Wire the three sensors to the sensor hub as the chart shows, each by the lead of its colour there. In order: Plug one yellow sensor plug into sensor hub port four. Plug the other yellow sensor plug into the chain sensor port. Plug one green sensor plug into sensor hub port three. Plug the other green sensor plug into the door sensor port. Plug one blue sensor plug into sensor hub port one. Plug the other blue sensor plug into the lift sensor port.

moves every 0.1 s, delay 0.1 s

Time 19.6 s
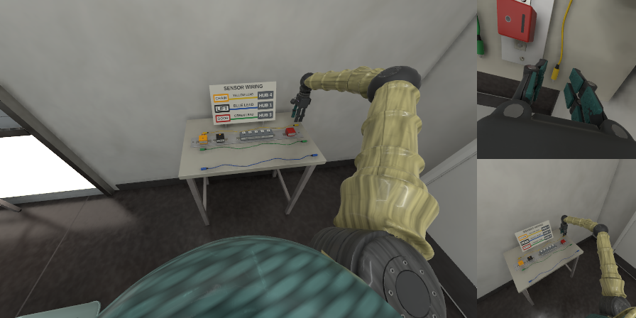C547 R595650481500600500488500599036e611553367

R497515499
R498516499
R498516500
R498516499
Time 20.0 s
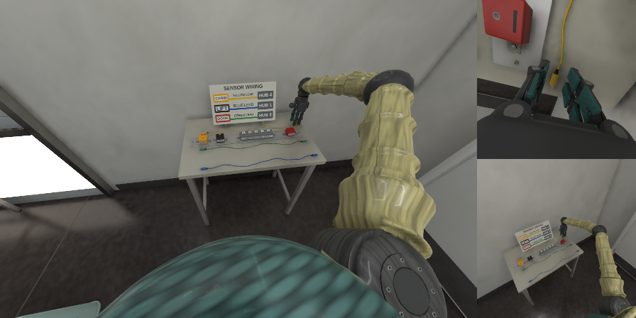C547 R595658481500600499487500599036e609556369

R499514499
R500510498
R500506499
hold
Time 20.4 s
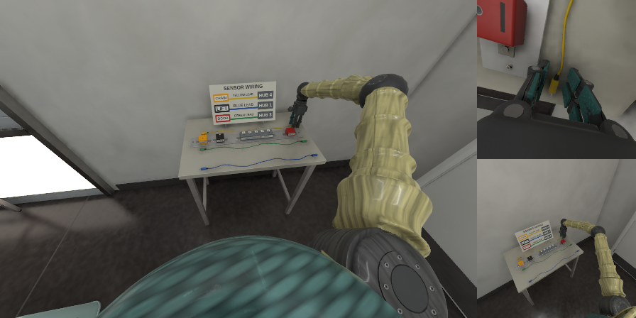C547 R594663480500600499487500599036e609558370

R499500499
R499499499500499500464
hold
hold
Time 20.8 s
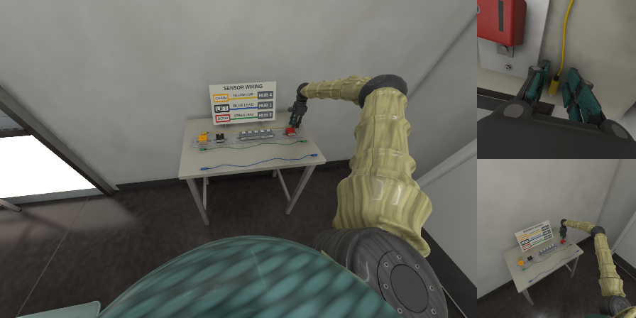C547 R594663480500600499486501599017e608558370

hold
hold
hold
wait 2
R500499499
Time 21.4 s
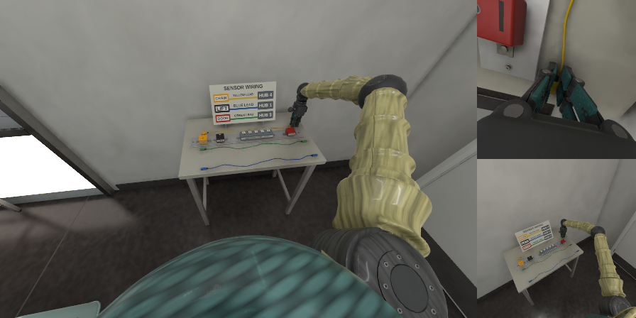C547 R595663481500600499487501599012e609559370

R500499498
hold
hold
R500496500
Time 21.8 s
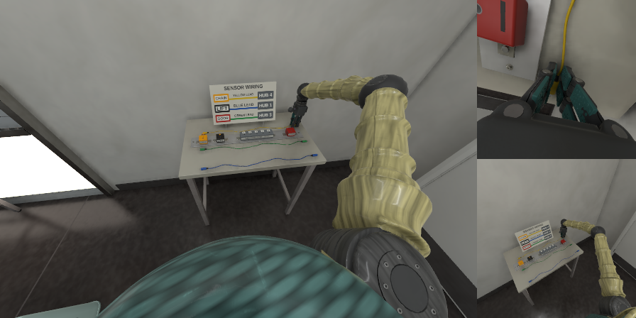C547 R595663480500600499487501599012e609559370

R499491499501501500500
R497484498502506502500
R495478496503510504500
R492476494505513506500
